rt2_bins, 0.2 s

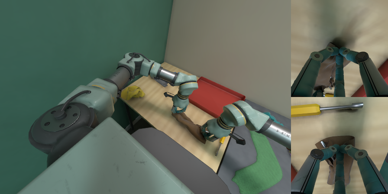R 439 -97 42, 0 0 -100, -78 62 0, 0, tips 0 -7 148, 5 5 147, -6 5 147. L 474 111 39, 0 0 -100, 73 68 0, 3, tips 0 8 148, 8 -5 147, -10 -5 147. Base. Camera 86 49 591, 49 41 -77, 64 -77 0

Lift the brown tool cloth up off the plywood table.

0 128 128 128 128 128 128 255 128 128 128 128 128 128 128 128 128 128 128 129 128 128 128 255 128 128 128 128 128 128 128 128 128 128 128 128
